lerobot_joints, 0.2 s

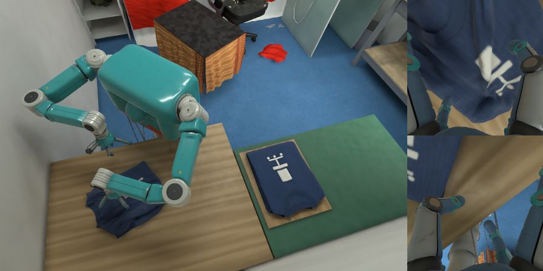R joints 82 32 -71 125 -99 91 59, 307 -40 137, 7 7 -100, -65 -75 -10, 43, tips 0 -28 123, 96 0 108, 0 29 123, -96 0 108. L joints 73 41 -70 101 -100 88 -38, 443 131 82, 0 0 -100, -36 -93 0, 113, tips 0 63 123, 96 0 108, 0 -63 124, -96 0 109. Torso joints 412. Base. Camera 477 609 1132, -42 -28 -86, -56 83 0
{"right_j1.pos": 81.9, "right_j2.pos": 31.5, "right_j3.pos": -70.8, "right_j4.pos": 124.8, "right_j5.pos": -99.5, "right_j6.pos": 90.6, "right_j7.pos": 59.5, "right_grip.pos": 34, "right_thumb_x.pos": 0.0, "right_thumb_y.pos": -27.8, "right_thumb_z.pos": 123.0, "right_index_x.pos": 96.3, "right_index_y.pos": 0.0, "right_index_z.pos": 108.3, "right_middle_x.pos": 0.0, "right_middle_y.pos": 28.5, "right_middle_z.pos": 123.2, "right_ring_x.pos": -96.5, "right_ring_y.pos": 0.0, "right_ring_z.pos": 108.3, "left_j1.pos": 73.3, "left_j2.pos": 41.2, "left_j3.pos": -70.2, "left_j4.pos": 101.0, "left_j5.pos": -99.7, "left_j6.pos": 88.0, "left_j7.pos": -38.0, "left_grip.pos": 89, "left_thumb_x.pos": 0.0, "left_thumb_y.pos": 63.1, "left_thumb_z.pos": 123.4, "left_index_x.pos": 96.2, "left_index_y.pos": 0.0, "left_index_z.pos": 108.4, "left_middle_x.pos": 0.0, "left_middle_y.pos": -62.9, "left_middle_z.pos": 123.6, "left_ring_x.pos": -95.8, "left_ring_y.pos": 0.0, "left_ring_z.pos": 109.0, "t1.pos": 412.3, "forward.pos": 0.0, "left.pos": 0.0, "turn_left.pos": 0.0}

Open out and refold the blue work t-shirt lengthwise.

{"right_j1.pos": 81.5, "right_j2.pos": 33.3, "right_j3.pos": -70.6, "right_j4.pos": 123.0, "right_j5.pos": -98.6, "right_j6.pos": 90.2, "right_j7.pos": 54.8, "right_grip.pos": 23, "right_thumb_x.pos": 0.0, "right_thumb_y.pos": -23.7, "right_thumb_z.pos": 121.5, "right_index_x.pos": 95.7, "right_index_y.pos": 0.0, "right_index_z.pos": 109.0, "right_middle_x.pos": 0.0, "right_middle_y.pos": 21.8, "right_middle_z.pos": 121.3, "right_ring_x.pos": -95.0, "right_ring_y.pos": 0.0, "right_ring_z.pos": 108.8, "left_j1.pos": 73.6, "left_j2.pos": 41.5, "left_j3.pos": -69.9, "left_j4.pos": 100.2, "left_j5.pos": -99.3, "left_j6.pos": 88.2, "left_j7.pos": -39.0, "left_grip.pos": 77, "left_thumb_x.pos": 0.0, "left_thumb_y.pos": 55.9, "left_thumb_z.pos": 123.4, "left_index_x.pos": 96.5, "left_index_y.pos": 0.0, "left_index_z.pos": 108.1, "left_middle_x.pos": 0.0, "left_middle_y.pos": -52.7, "left_middle_z.pos": 123.6, "left_ring_x.pos": -95.4, "left_ring_y.pos": 0.0, "left_ring_z.pos": 109.4, "t1.pos": 412.3, "forward.pos": 0.0, "left.pos": 0.0, "turn_left.pos": 0.0}
